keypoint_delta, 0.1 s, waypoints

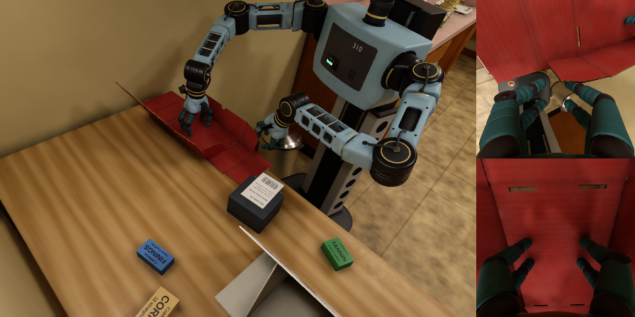R -72 744 915, 0 100 0, 71 0 70, 68, tips 18 -42 131, 19 42 131, -19 42 131, -19 -43 131. L 178 709 829, -20 92 34, -47 -40 79, 27, tips 18 21 131, 19 -22 131, -19 -22 131, -19 22 131. Base. Camera 1541, 8 70 71, 99 -11 0

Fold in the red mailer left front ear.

R500509500504500505498499499t501500500i500498501m500499500r500502501 L480495482498488518496498511t500501500i500500500m500500500r500500500 B500500500
